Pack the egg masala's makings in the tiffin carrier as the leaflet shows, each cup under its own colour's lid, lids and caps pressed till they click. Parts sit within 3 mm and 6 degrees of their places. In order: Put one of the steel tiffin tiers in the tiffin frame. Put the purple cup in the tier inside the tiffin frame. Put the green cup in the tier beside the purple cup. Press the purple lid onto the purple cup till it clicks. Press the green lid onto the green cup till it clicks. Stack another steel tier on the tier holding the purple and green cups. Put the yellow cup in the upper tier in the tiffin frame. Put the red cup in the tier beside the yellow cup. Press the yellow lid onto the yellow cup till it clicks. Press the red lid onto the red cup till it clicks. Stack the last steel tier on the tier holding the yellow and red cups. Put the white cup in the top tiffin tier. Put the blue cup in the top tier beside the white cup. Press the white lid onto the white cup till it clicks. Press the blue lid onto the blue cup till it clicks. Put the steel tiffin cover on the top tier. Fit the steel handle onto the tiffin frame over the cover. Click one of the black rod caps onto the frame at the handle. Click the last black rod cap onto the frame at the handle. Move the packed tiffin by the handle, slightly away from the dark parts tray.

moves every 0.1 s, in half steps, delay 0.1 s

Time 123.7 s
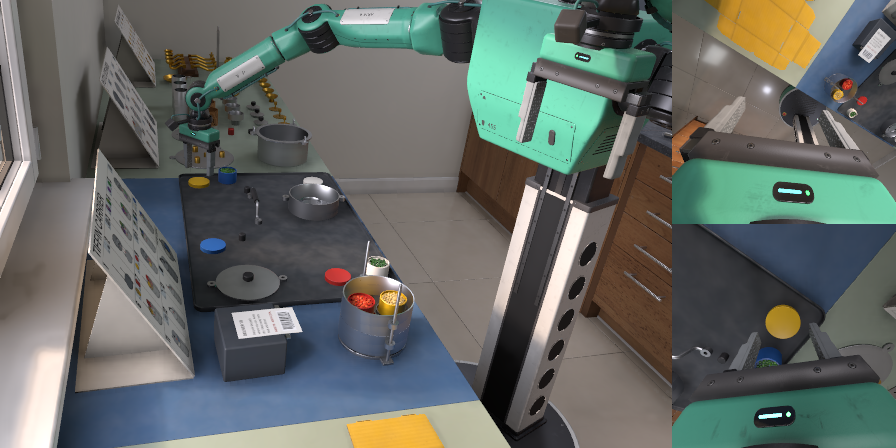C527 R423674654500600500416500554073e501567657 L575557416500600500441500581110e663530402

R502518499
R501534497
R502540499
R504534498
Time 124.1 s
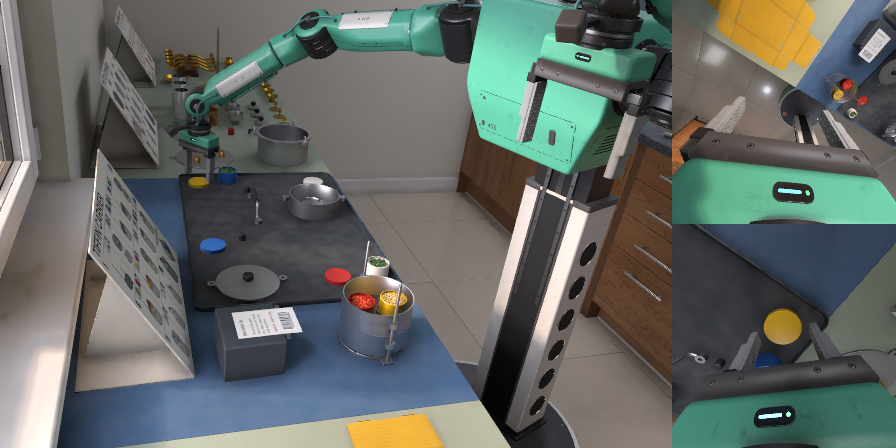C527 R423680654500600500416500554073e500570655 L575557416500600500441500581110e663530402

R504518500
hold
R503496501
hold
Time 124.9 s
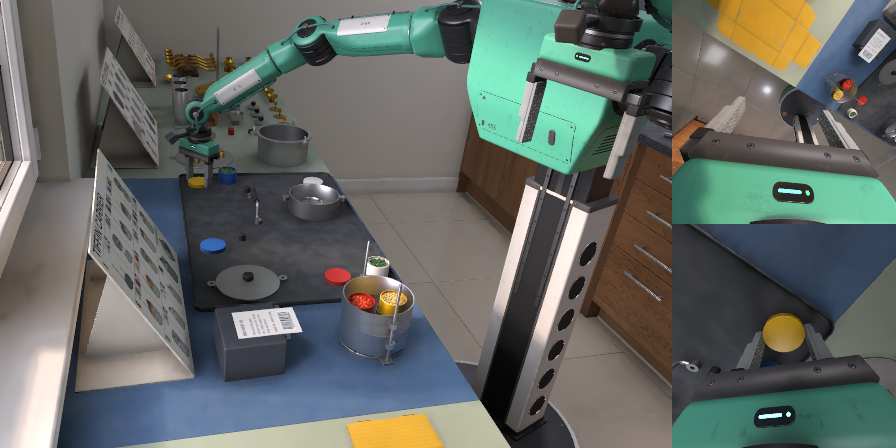C527 R423684654500600500416500554059e499574652 L575557416500600500441500581110e663530402

R502492499500500500490
R502476499500500500490
R504454498
R505426496
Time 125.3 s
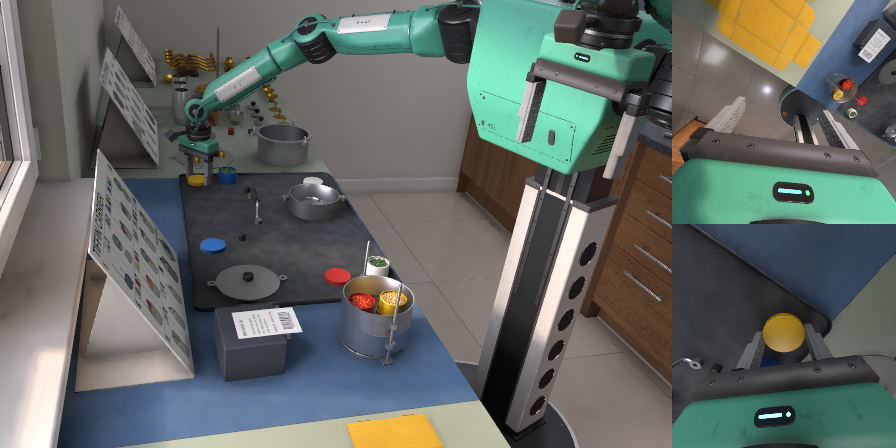C527 R423681654500600500416500554059e499573653 L574557416500600500441500581110e663530402

R513410486500502500500
R530408463500508500500
R547420441500510500500
R558436426500510500500
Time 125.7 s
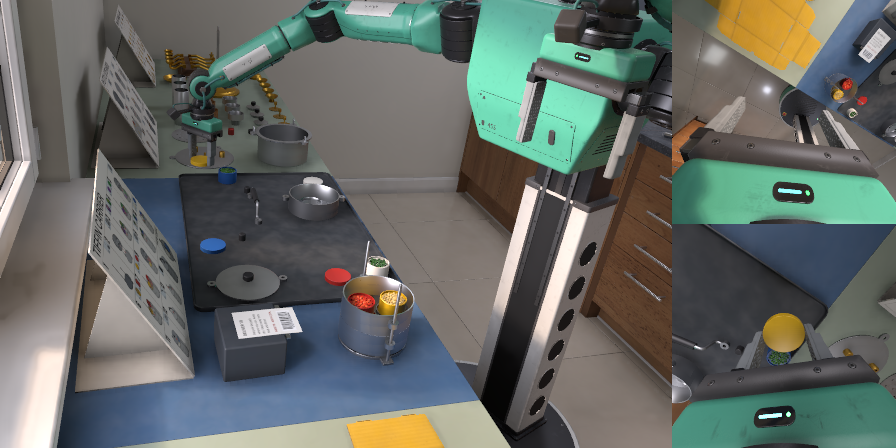C527 R427663649500600500418499557059e504561663 L575557416500600500441500581110e663530402

R565452418499512498500
R569464412499512498500
R569474412499512498500
R571478411499512498500
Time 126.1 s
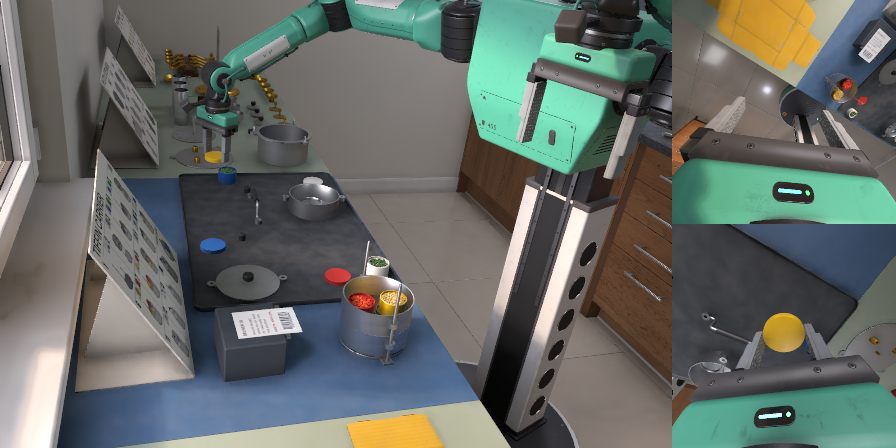C527 R441654631499600500423499563059e512556672 L575557416500600500441500581110e663530402

R572480409499512498500
R572482409500512500500
R572482409500512500500
R573482411499512498500e483500485
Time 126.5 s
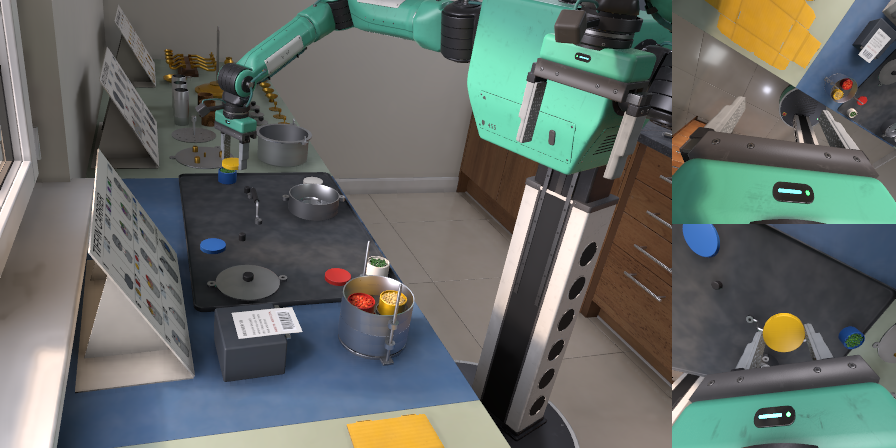C527 R456650612499600500429499570059e513555674 L575557416500600500441500581110e663530402

R573482411499512498500e479498481
R572482409500510500500e473502472
R572482409500510500500e469504468
R570482410499512498500e463502459
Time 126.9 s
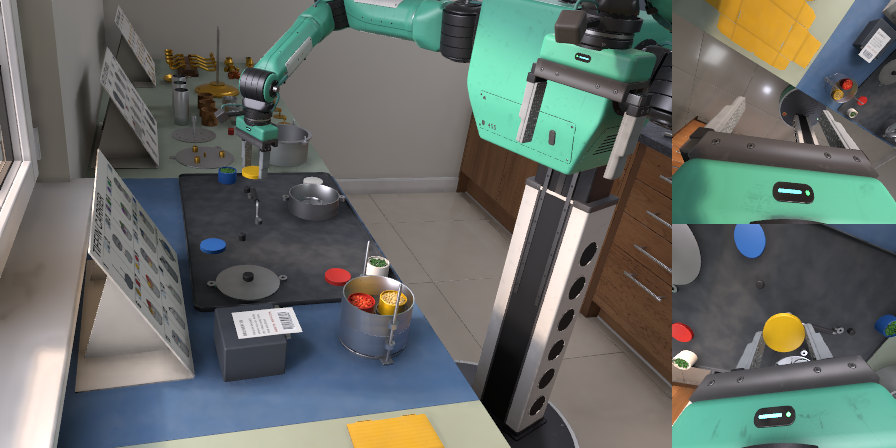C527 R471647593499600501435499576059e510555670 L575557416500600500441500581110e663530402

R572482409499512498500
R572482409500512500500
R573482411500512500500
R573482411500512500500
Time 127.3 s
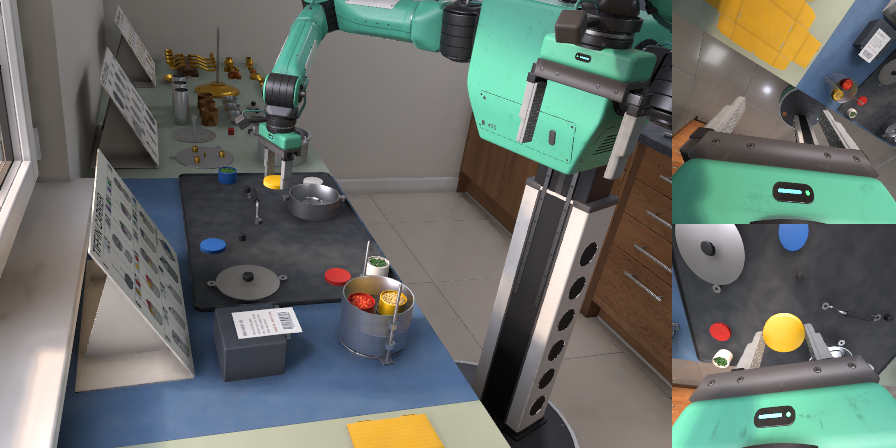C527 R486643574500600501442499581059e502556661 L575557416500600500441500581110e663530402

R572484409497512499500
R572482409497512499500e455510413
R573482411500512500500e454506407
R574482408500510500500e456506395
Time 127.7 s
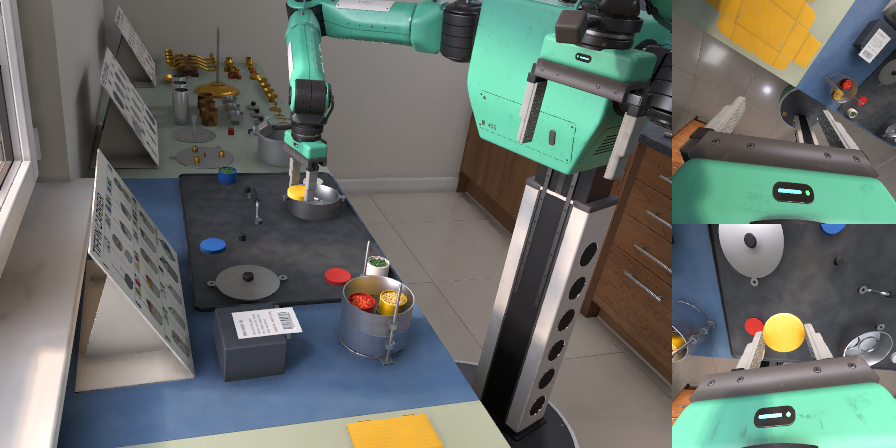C527 R500640555500600500449500586059e493558646 L575557416500600500441500581110e663530402

R574486408499510498500
R575486410499512498500
R573488411500512500500
R572490413500512500500e484514379
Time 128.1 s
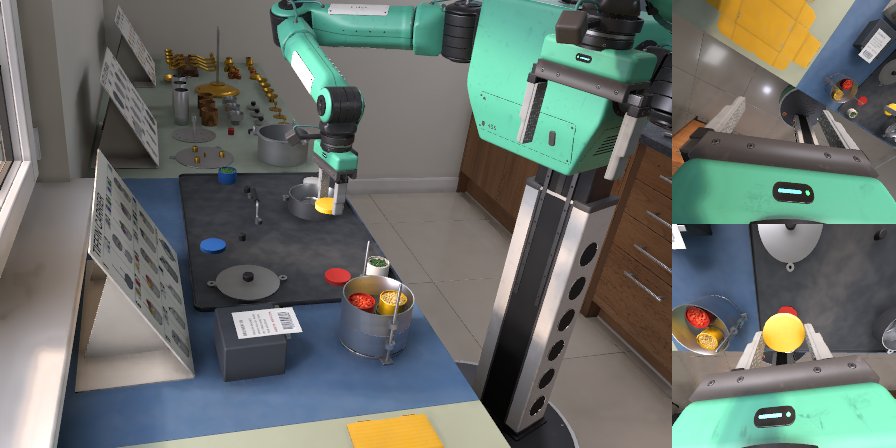C527 R516637535500600501457500590059e485561623 L575557415500600500441500581110e663530402

R573492411497512499500e492510378
R573494411497512499500
R573498411500512500500
R573502411500512500500
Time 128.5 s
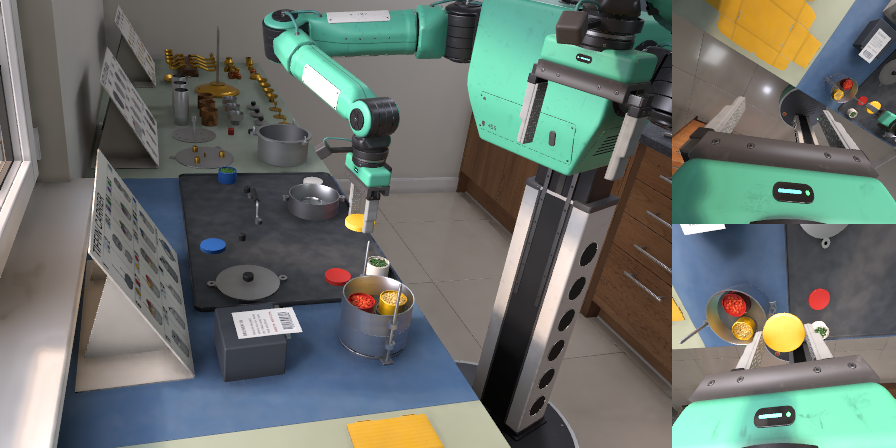C527 R531636516500600500465500594059e483563597 L575557415500600500441500581110e663530402

R572514413499510498500
R564538425
R549562442
R528580469498500501500e527548456
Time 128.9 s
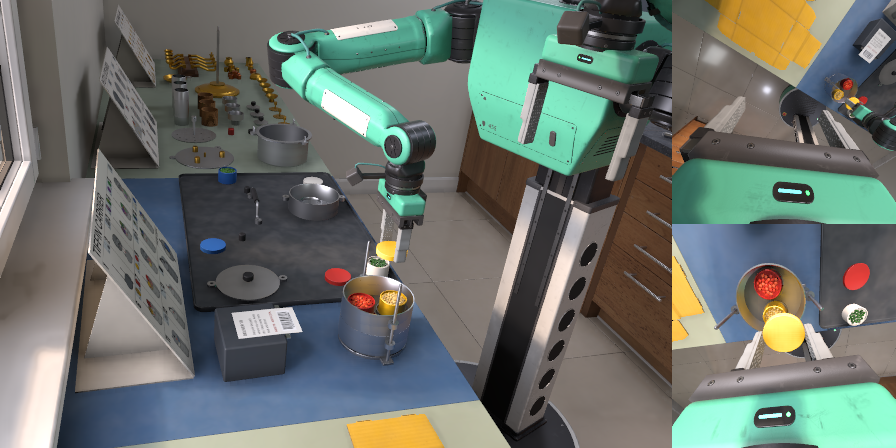C527 R545642498500600501470499595059e488570572 L575557415500600500441500581110e663530402

R511580489e518540481
R503560501
R500538504
R500516504
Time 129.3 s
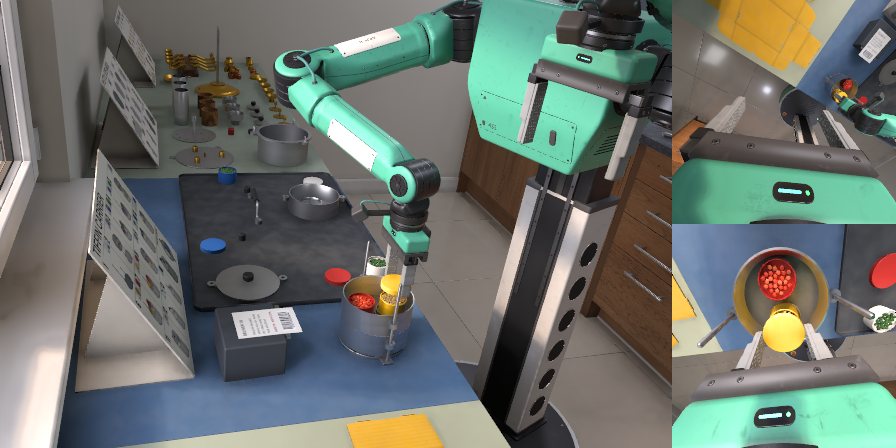C527 R547656495500600500470500595059e492579566 L575557415500600500441500581110e663530402

hold
hold
R499498503
R499502503
R499514503
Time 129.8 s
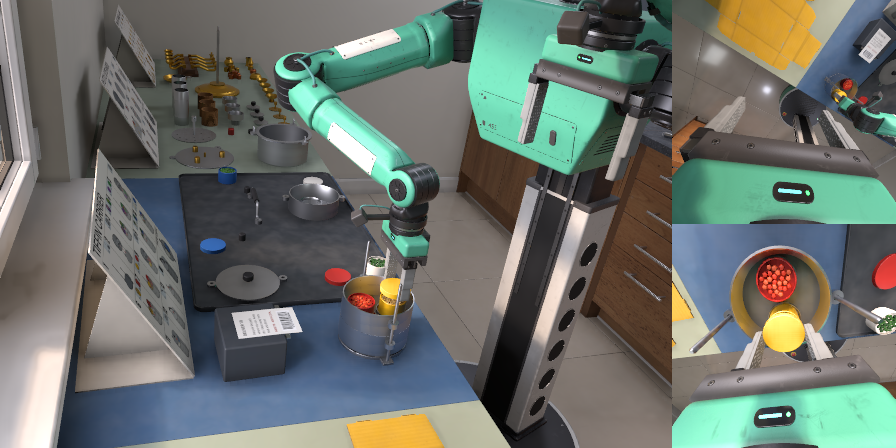C527 R547658495500600500470500595059e492580566 L575557415500600500441500581110e663530402

R499526503
R502528504
R502522504
R501520502
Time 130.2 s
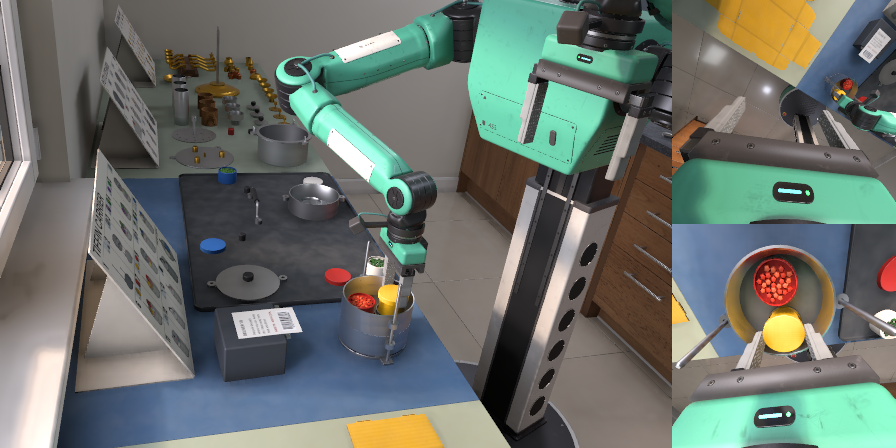C527 R547662495500600500470500595059e493582567 L575557415500600500441500581110e663530402

R499516503
R499516503
R499514503
R499506503
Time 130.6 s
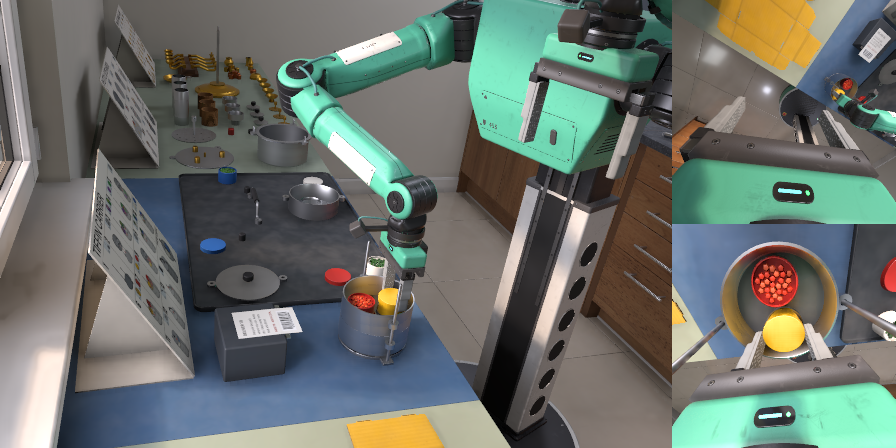C527 R547663495500600500470500595059e494583566 L575557416500600500441500581110e663530402

R499500503
hold
hold
hold
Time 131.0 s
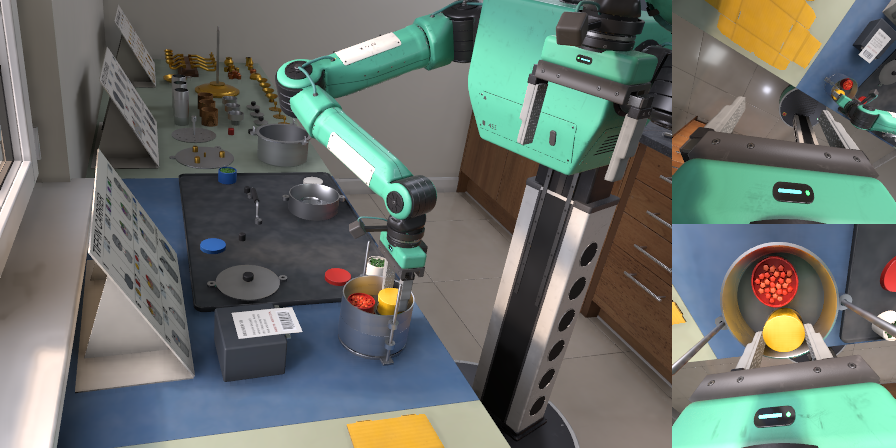C527 R547663495500600500470500595059e494583567 L575557415500600500441500581110e663530402

hold
R499500503500500500514
hold
hold
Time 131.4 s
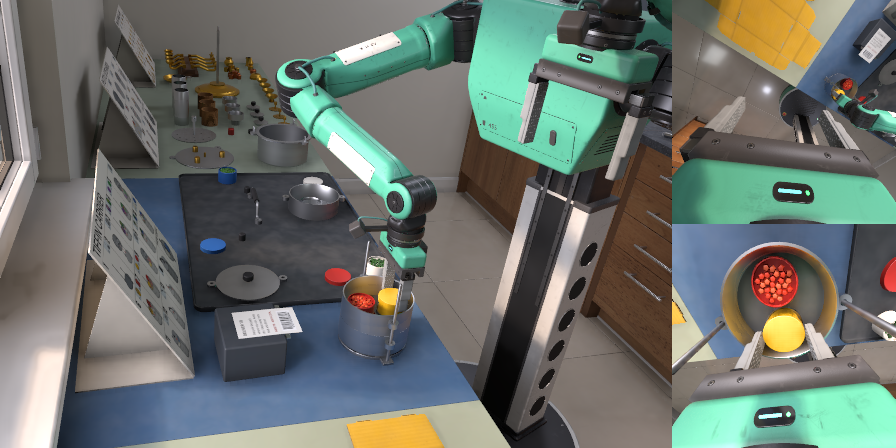C527 R547663495500600500470500595071e494583567 L575557415500600500441500581110e663530402

hold
R502492504
R501478502
R501458502
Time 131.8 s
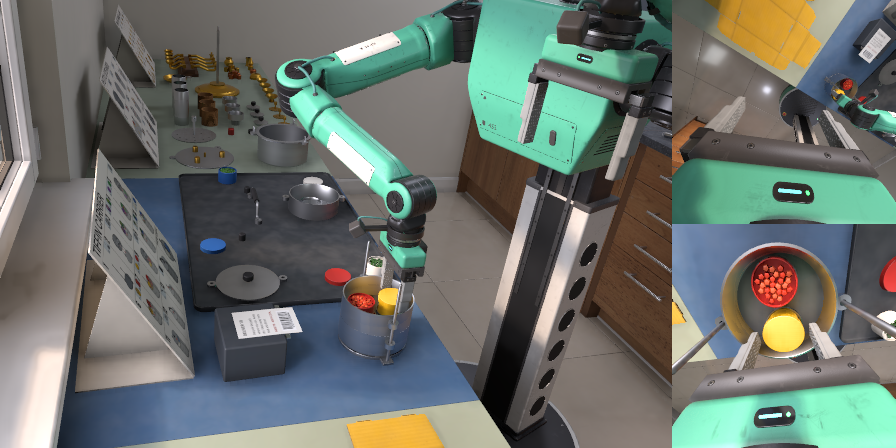C527 R547663496500600500470500595073e494583567 L575557415500600500441500581110e663530402

R501432502
R498410510e483450505
R489402524e476440521
R478412546e470444547
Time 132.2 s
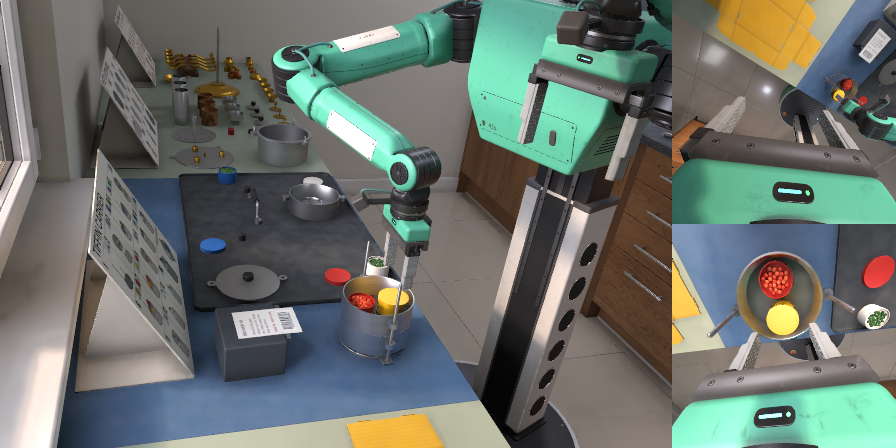C527 R546648496500600500470500595073e491576567 L575557415500600500441500581110e663530402

R464438574e468458579
R453468594e471472601
R448490602500500500500
R448506602
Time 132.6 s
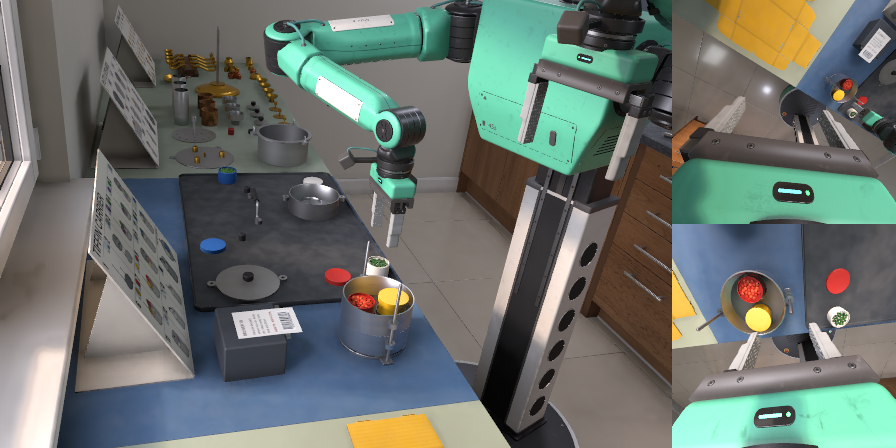C527 R538636512500600500470500595073e485567583 L575557415500600500441500581110e663530402

R448522602
R452534596e502498614
R457552588
R462570575501500502500
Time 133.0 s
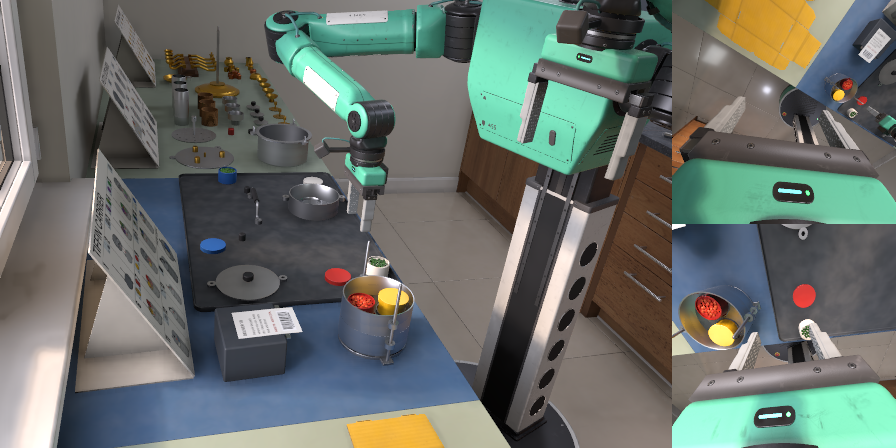C527 R528642533500600500470501595073e483566609 L575557415500600500441500581110e663530402

R475592554
R486602530e512542512
R497600512e509544490
R500590504e507542486
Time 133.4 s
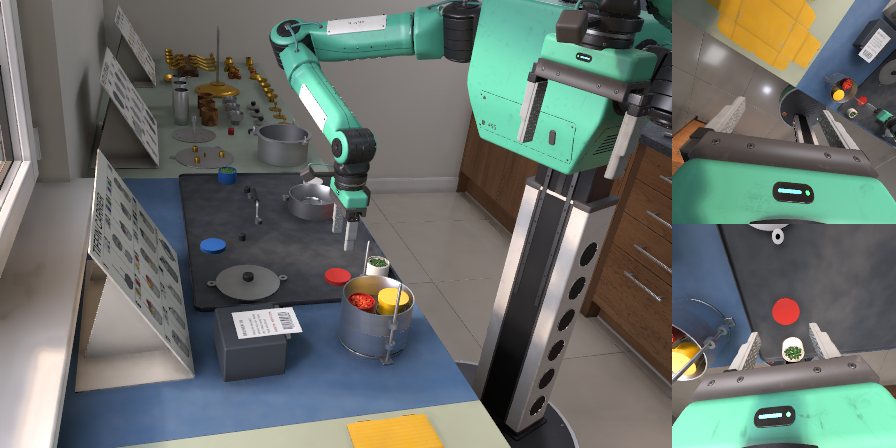C527 R523661542500600500470500595073e486572621 L575557416500600500441500581110e663530402

R501568502
R501540502
R503516501
hold
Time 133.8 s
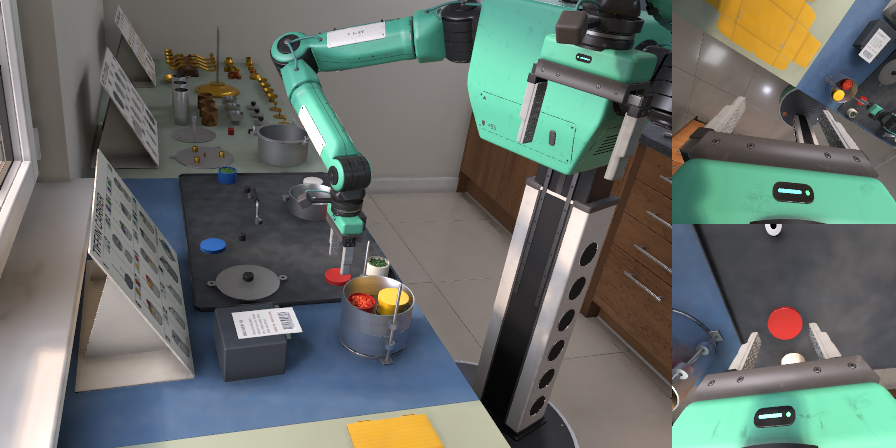C527 R523674542500600500470500595073e488579618 L575557415500600500441500581110e663530402

R500498500
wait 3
R502498499
hold
hold
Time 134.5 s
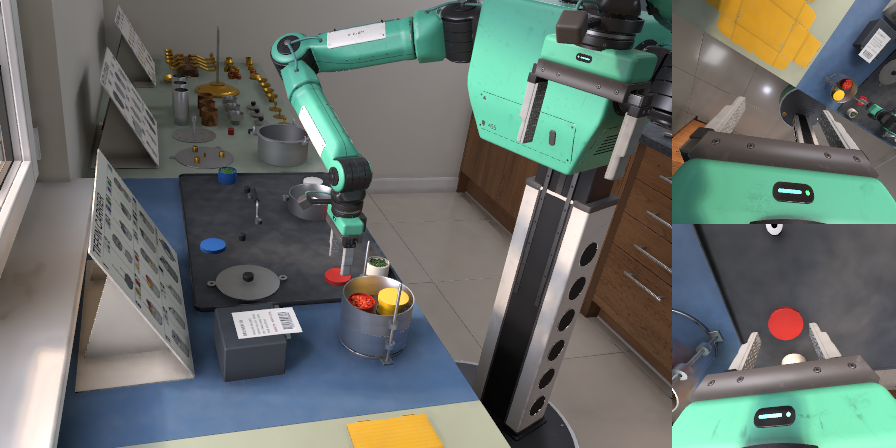C527 R523674542500600500470500595073e488580618 L575557415500600500441500581110e663530402

hold
R502516504
R500532506
R500540506
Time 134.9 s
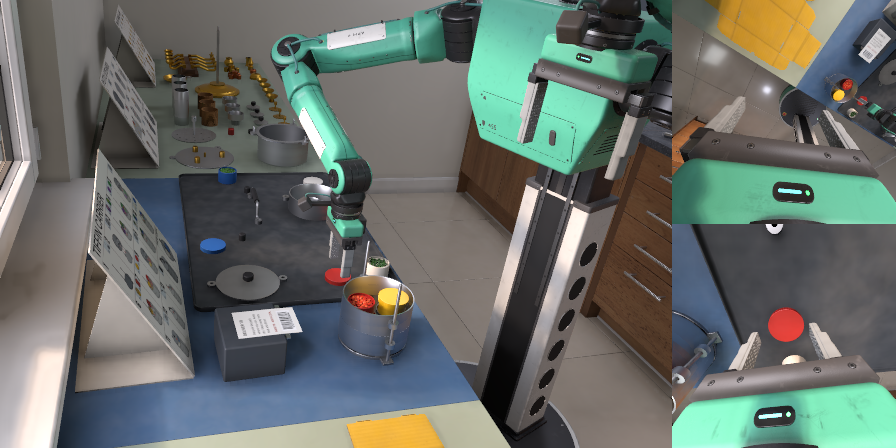C527 R523677542500600500470500595073e488581618 L575557415500600500441500581110e663530402

R502538504
R501524502
hold
hold
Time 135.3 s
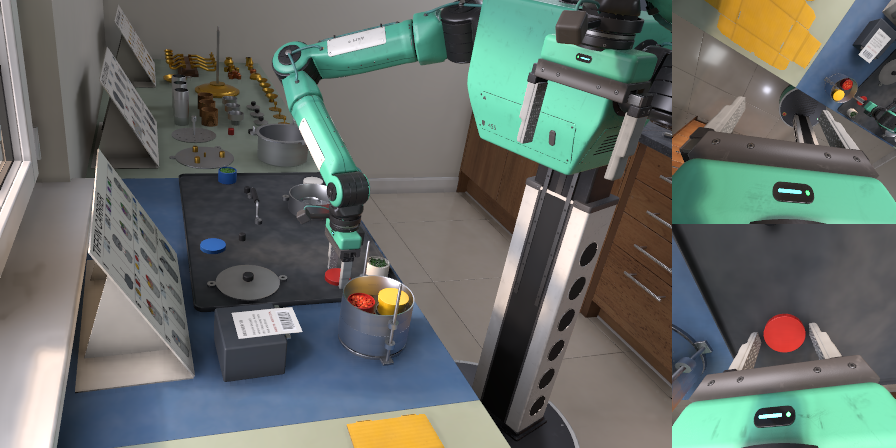C527 R523683543500600500470500595073e489585617 L575557415500600500441500581110e663530402

hold
R501498502500500500460
R501498502500500500460
R501500502500500500460
R501500502500500500490
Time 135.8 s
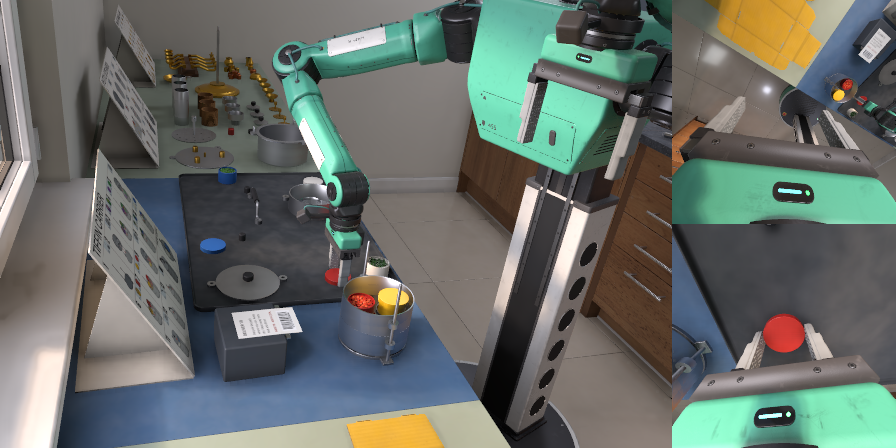C527 R523683543500600500470500595059e489585617 L575557415500600500441500581110e663530402

R503488501500500500490
R503472501500500500490e493482499
R501446502e491468504
R501418502e490458513
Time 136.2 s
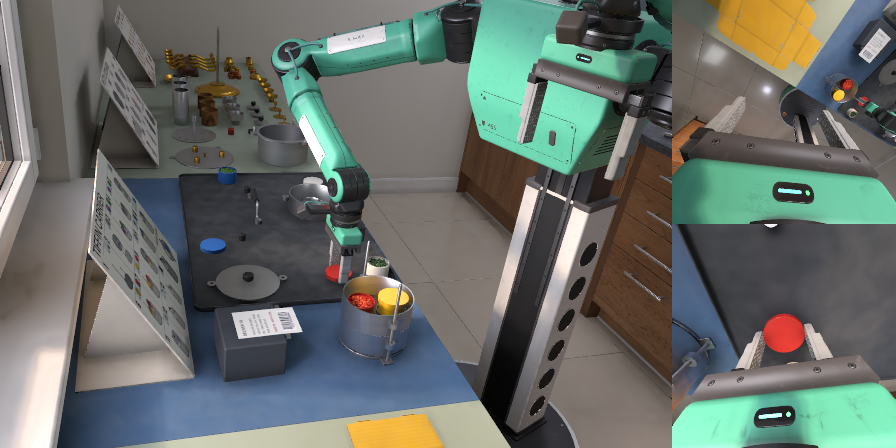C527 R523679543500600500470500595059e488583617 L575557415500600500441500581110e663530402

R501400497e488452514
R501390493e488448507
R505390481e489454489
R509394459e486458467
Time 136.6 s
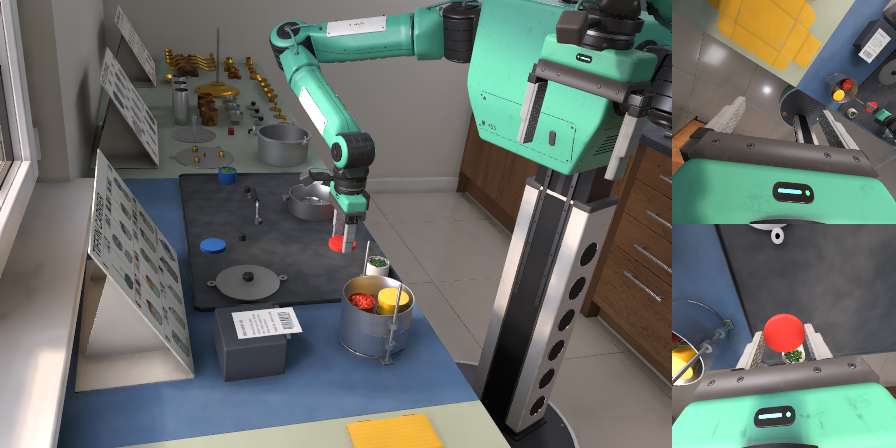C527 R523658541500600500470500595059e486573620 L575557415500600500441500581110e663530402

R513410438e483464440
R514424420
R516440404
R519458396
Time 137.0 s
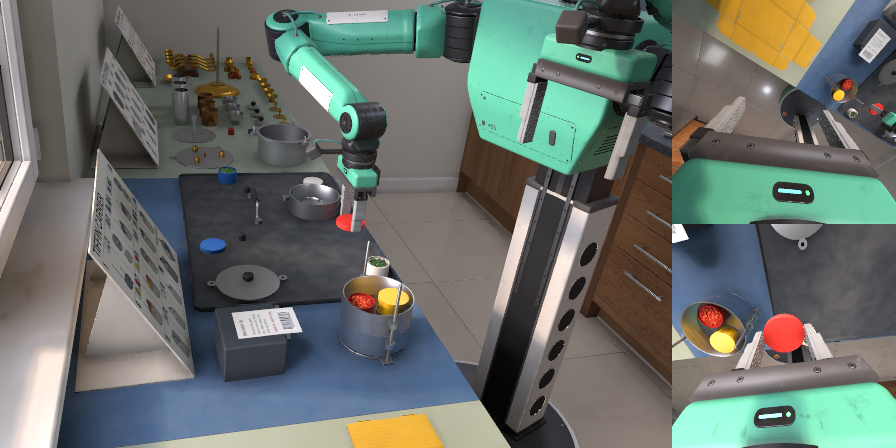C527 R525640527500600500470500595059e483565609 L575557415500600500441500581110e663530402

R520476392499500498500
R520492392e512500389
R518514395
R516540404
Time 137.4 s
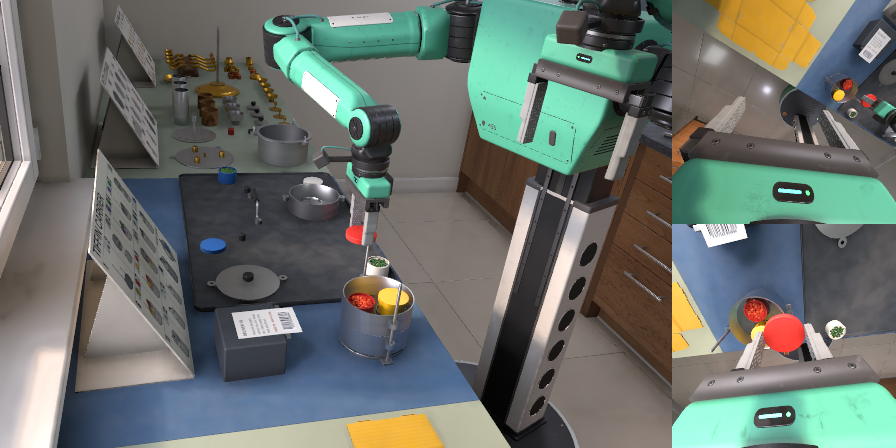C527 R529636504500600501470499595059e484565586 L575557415500600500441500581110e663530402

R512566432
R506584463
R502580488
R501560502
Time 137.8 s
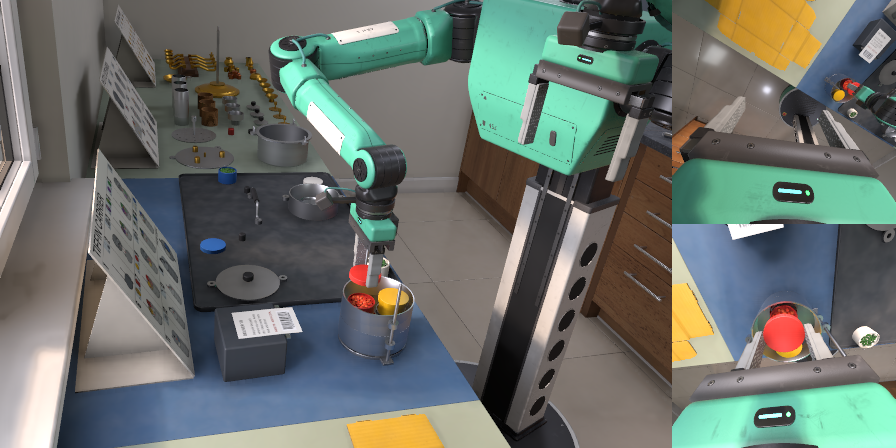C527 R531651490500600501470499595059e489572570 L575557415500600500441500581110e663530402

R500536504
hold
hold
hold
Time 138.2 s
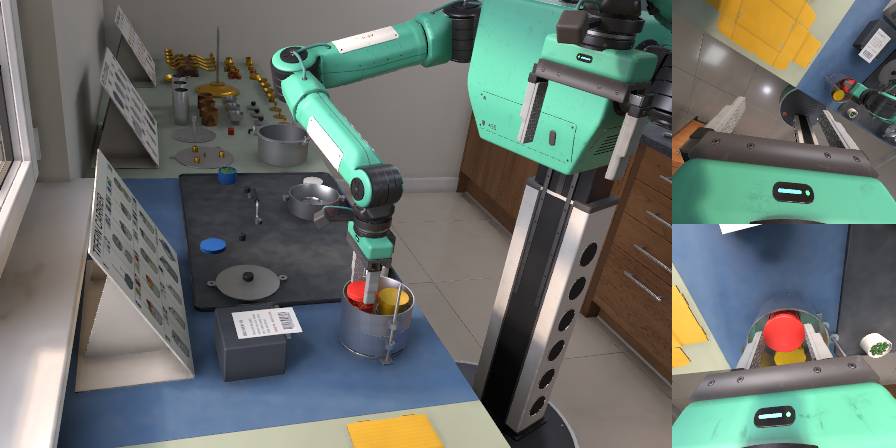C527 R531657490500600500470500595059e490577570 L575557415500600500441500581110e663530402

hold
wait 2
R500498504
hold
hold
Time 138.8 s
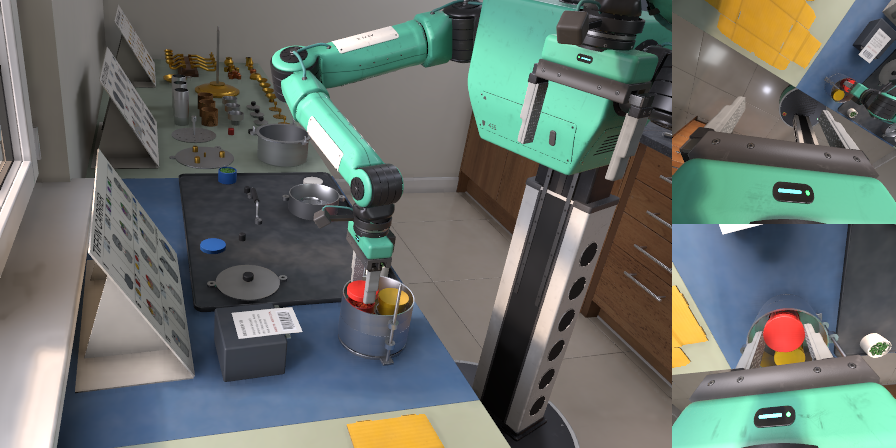C527 R531657491500600500470500595059e490577570 L575557415500600500441500581110e663530402

hold
R502512504
R502526504
R502528504
R501524502
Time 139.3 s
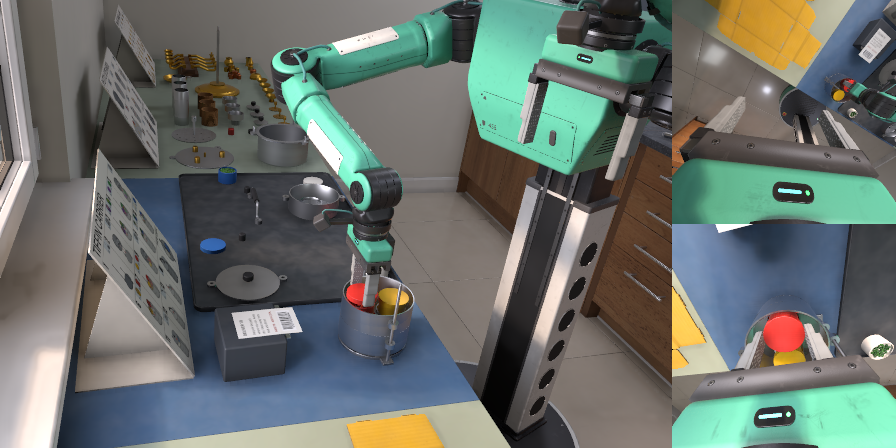C527 R531660491500600500470500595059e491579570 L575557415500600500441500581110e663530402

R501520502
R501518502
R502516504
hold
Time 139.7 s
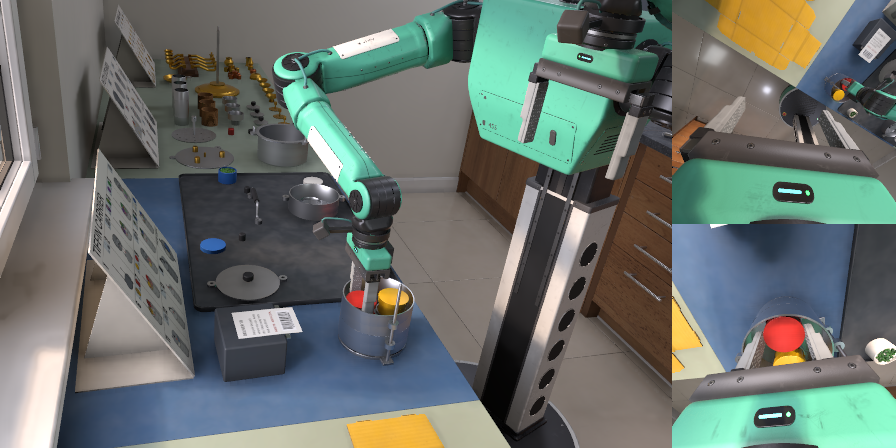C527 R531663491500600500470500595059e492581570 L575557416500600500441500581110e663530402

R502508504
R502502504
R502500504
hold
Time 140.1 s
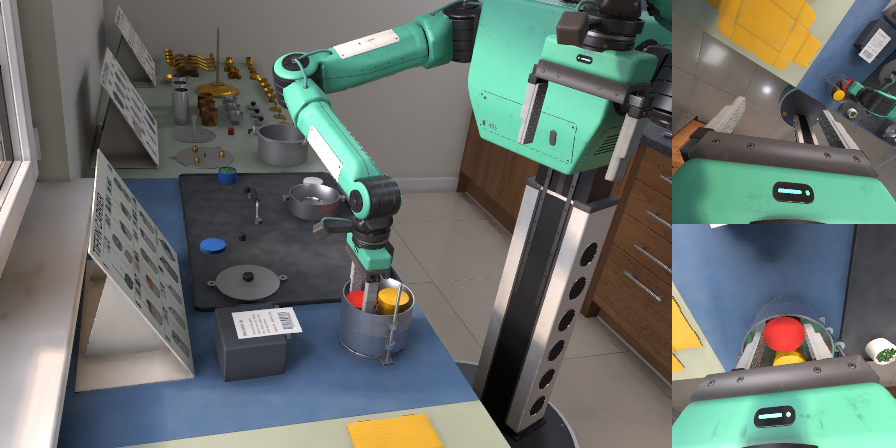C527 R531663491500600500470500595059e491581570 L575557415500600500441500581110e663530402

hold
hold
R502500504500500500510
hold
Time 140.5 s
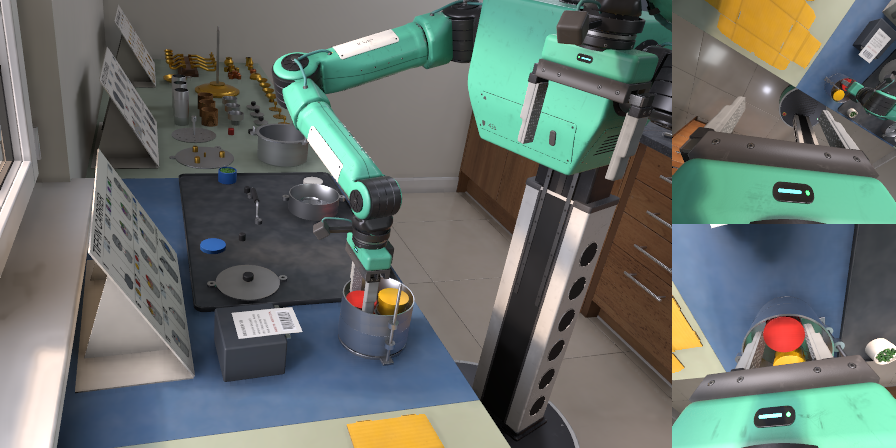C527 R531663491500600500470500595059e491581570 L575557415500600500441500581110e663530402

hold
hold
R499496503
R499482503
R501462502e493476499
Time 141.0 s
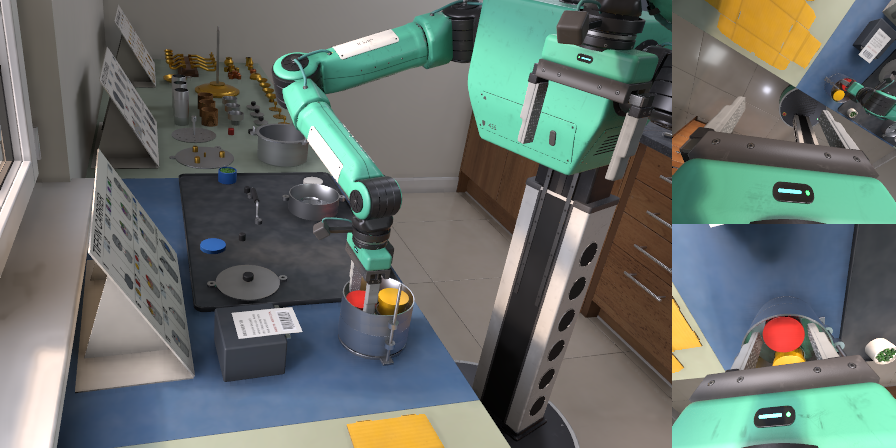C527 R531663491500600500470500595069e491581570 L575557415500600500441500581110e663530402

R501434502e489464500
R500414506e485454506
R496406526e480446524
R492408549
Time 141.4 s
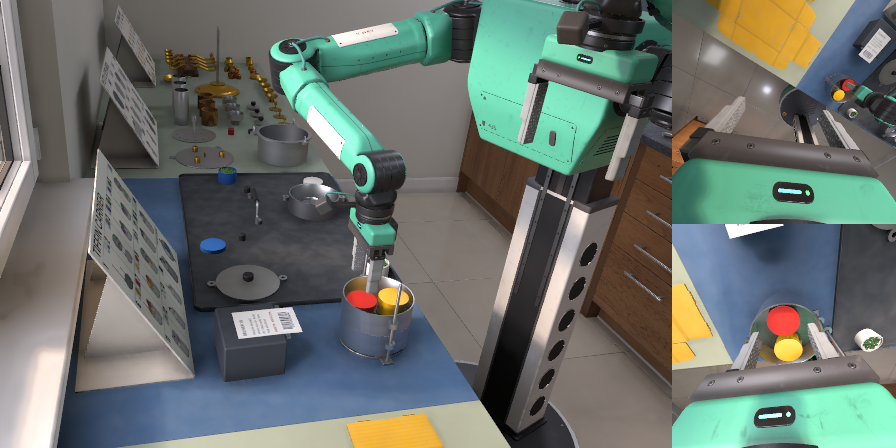C527 R531648491500600500470500595069e489574571 L575557415500600500441500581110e663530402

R485434578
R482464601500502500500
R480486613
R479496615502502499500
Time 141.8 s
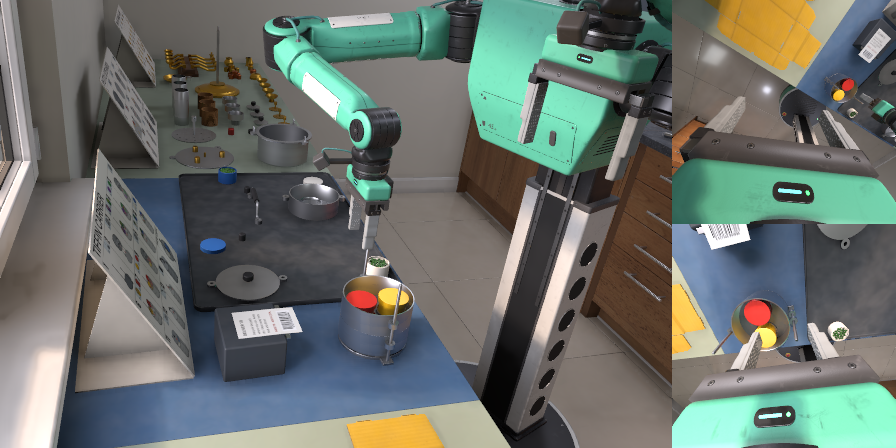C527 R528636509500600500471500596069e484565586 L575557415500600500441500581110e663530402

R479502615502504499500e496490614
R481504614e504490618
R481506614500502500500e513492623
R479508615501502502500e521488621
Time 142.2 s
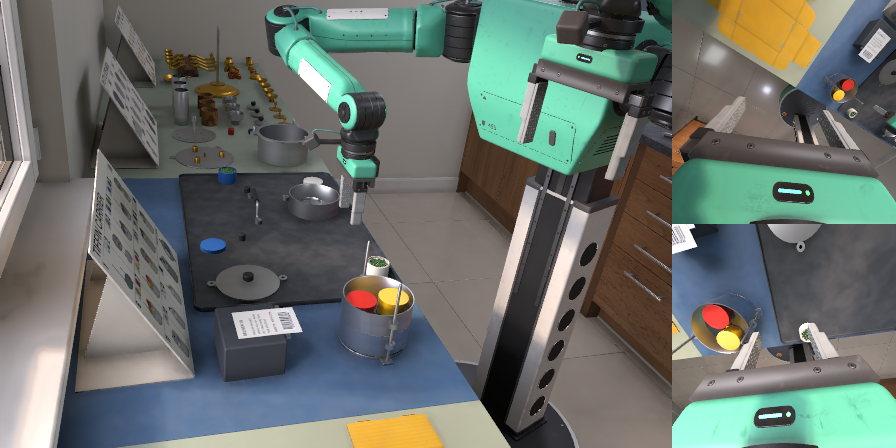C527 R523637532500600500473500596069e483563611 L575557415500600500441500581110e663530402

R479510615
R479510615502502499500
R480514613502504499500
R481514614
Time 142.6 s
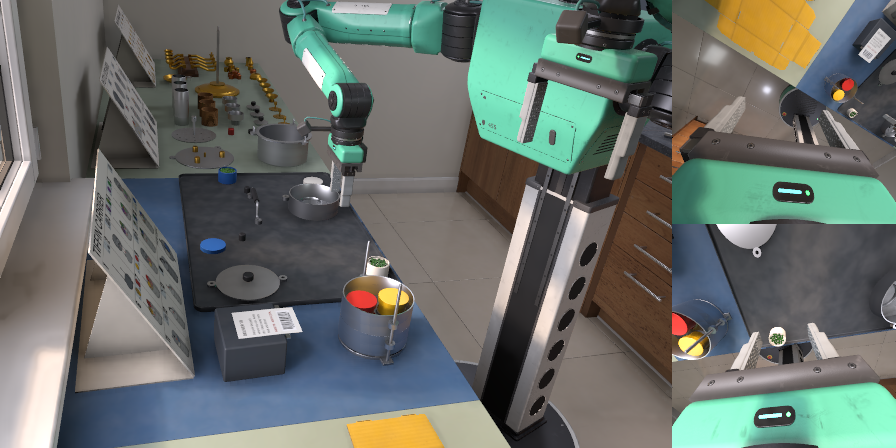C527 R519639556500600500474500597069e489561638 L575557415500600500441500581110e663530402

R481514614501502502500
R482514616
R483514614501504502500
R480516613
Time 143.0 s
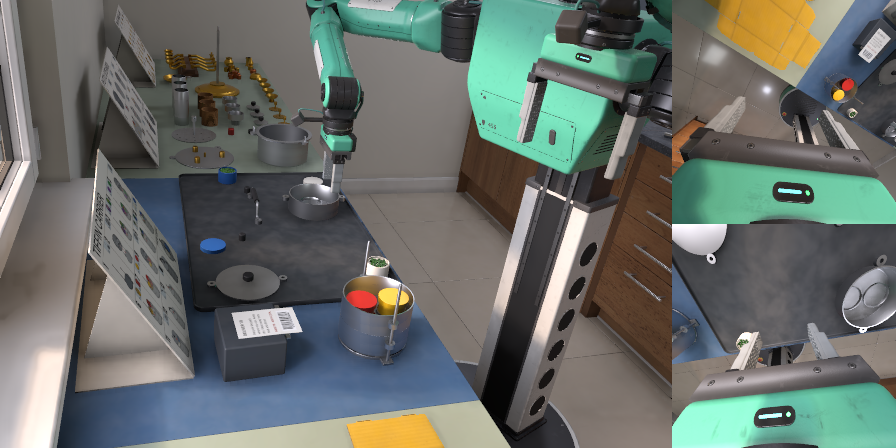C527 R515642580500600500476500597069e505558665 L575557416500600500441500581110e663530402

R481516614502502499500
R481514614502502499500e598472574
R481514614e598476567
R483516614501504502500e594476554
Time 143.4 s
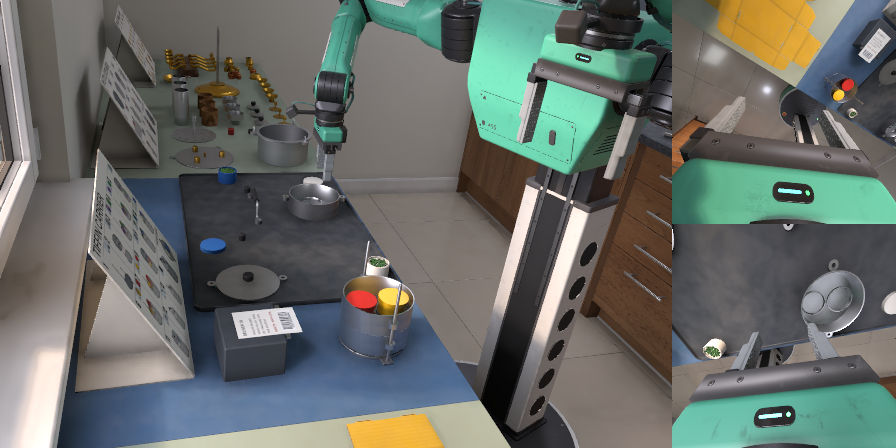C527 R511646604500600500478500598069e526552684 L575557416500600500441500581110e663530402

R484518611e584476540
R484524611e574478532
R483532609502502499500e560482525
R482538601500504500500e540488513
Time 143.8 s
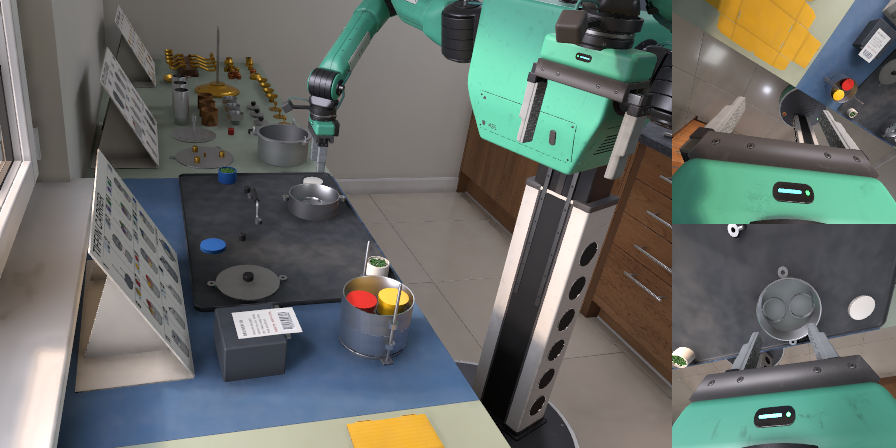C527 R507651627500600500480500598069e545546694 L575557416500600500441500581110e663530402

R486550586
R489556567501502502500
R495548539
R498534516
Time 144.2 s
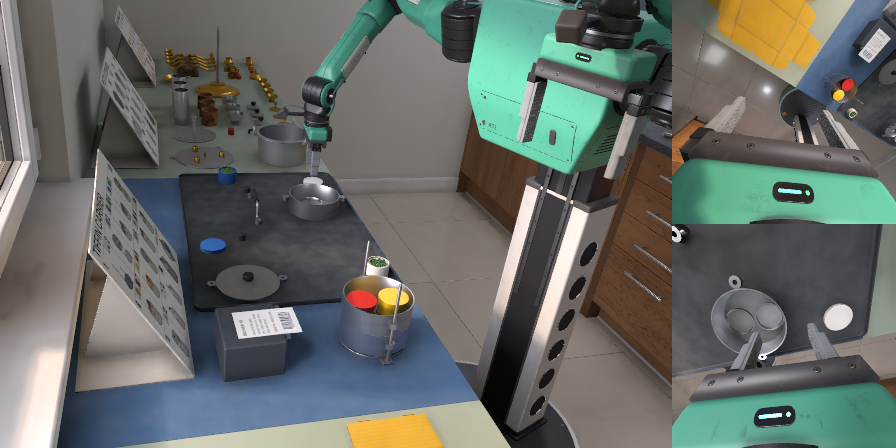C527 R504662644500600500482500598069e550544695 L575557416500600500441500581110e662530402

R502518504
hold
hold
hold
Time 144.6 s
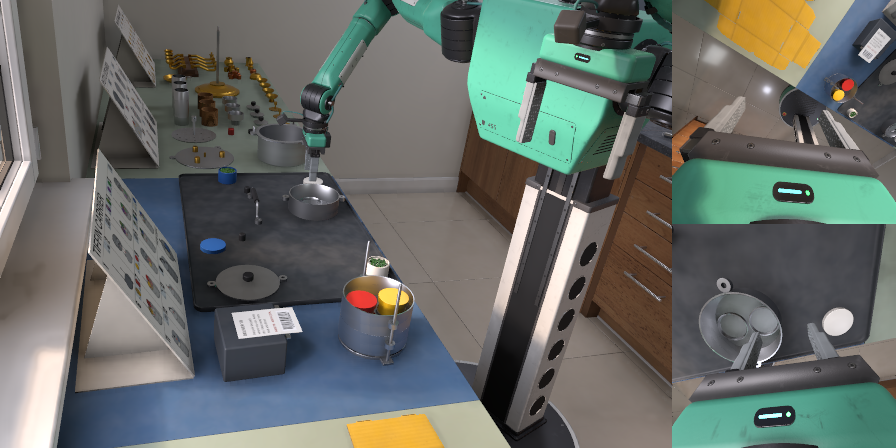C527 R504666645500600500482500598069e547545694 L575557416500600500441500581110e662530402

hold
hold
R502498499
R503498497
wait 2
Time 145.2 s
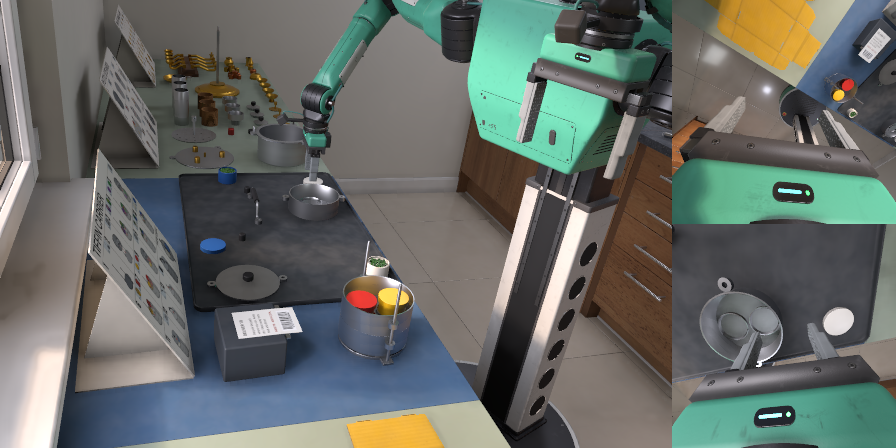C527 R504666644500600500482500598069e547545694 L575557416500600500441500581110e662530402

hold
R505520496500500500460
R505542491
R503554492
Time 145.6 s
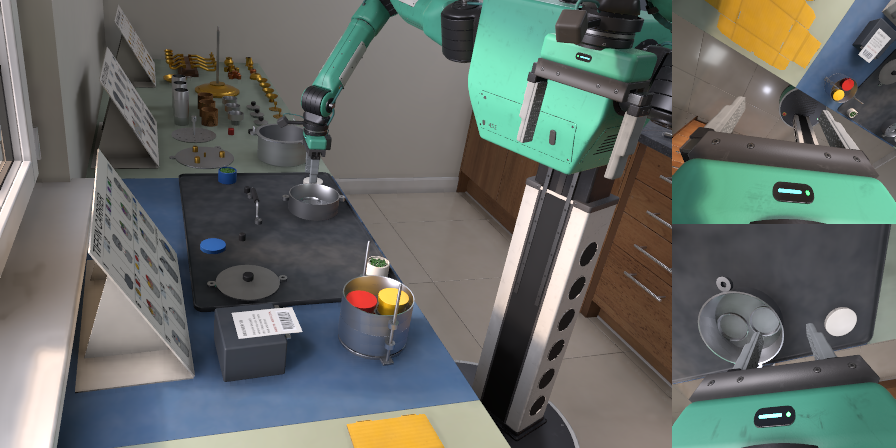C527 R504669644500600500482500598054e545545694 L575557416500600500441500581110e662530402

R503552497
R502532499
hold
hold
